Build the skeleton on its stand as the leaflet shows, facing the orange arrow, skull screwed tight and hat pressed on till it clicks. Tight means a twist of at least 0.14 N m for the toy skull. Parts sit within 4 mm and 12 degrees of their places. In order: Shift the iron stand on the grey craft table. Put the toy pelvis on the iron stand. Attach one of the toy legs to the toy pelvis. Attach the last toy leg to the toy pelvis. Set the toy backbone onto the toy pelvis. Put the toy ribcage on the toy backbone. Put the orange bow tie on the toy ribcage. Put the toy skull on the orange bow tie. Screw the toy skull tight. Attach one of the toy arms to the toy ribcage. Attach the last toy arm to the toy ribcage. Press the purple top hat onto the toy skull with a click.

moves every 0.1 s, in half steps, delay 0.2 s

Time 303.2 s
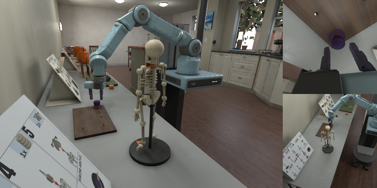C518 R448577452500600499400500508045e499469481

hold
hold
R500528500
R500552500
R500552500
R497532500
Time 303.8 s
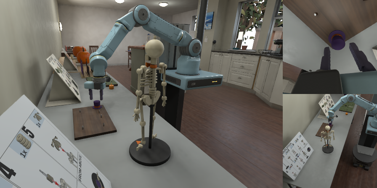C518 R448579452499600499400499508045e498470481

R494516500
R494510500
R497504500
hold
R500500500500500500460
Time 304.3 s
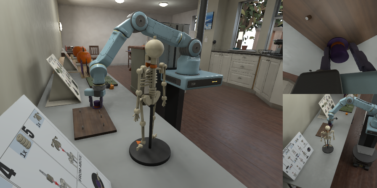C518 R447587452500600499400500508045e496477480

R500500500500500500460
R500500500500500500460
R500500500500500500465
hold
hold
